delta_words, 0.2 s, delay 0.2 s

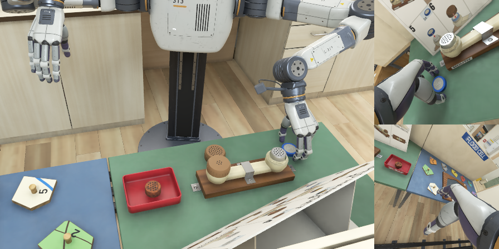R -297 478 759, 0 100 0, -1 0 -100, 96, tips 15 -12 123, 21 106 124, 4 106 125, -13 107 122, -28 104 102. L 332 686 703, 0 100 0, -38 0 92, 61, tips 15 -9 124, 24 -85 125, 6 -85 125, -10 -40 66, -22 -39 59. Camera 701, 3 66 75, 100 -5 0

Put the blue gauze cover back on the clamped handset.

R right 0 L up 1 ccw 1 close 10t500495500i500505500m500505500r500500500l500500500
